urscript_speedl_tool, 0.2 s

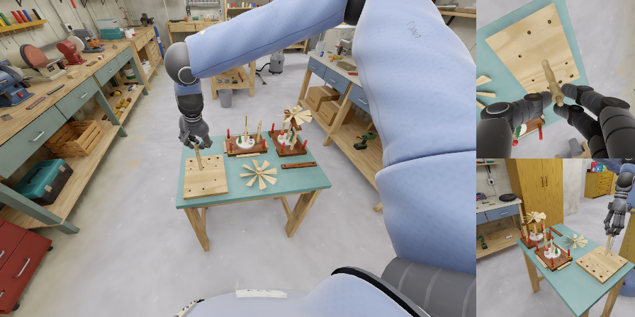R -177 465 540, -14 94 30, -92 -24 31, 5, tips 0 -16 175, 15 17 178, -15 7 176. Base. Camera 699, 0 71 70, 100 0 0

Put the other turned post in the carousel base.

speedl(in_tool([-0.270, -0.033, -0.011, -0.01, -0.04, 0.02]), a=5)
rq_move(255)
set_thumb([0.000, 0.000, 0.000])
set_index([0.000, 0.000, 0.000])
set_middle([0.000, 0.000, 0.000])
set_base([0.000, 0.000, 0.00])
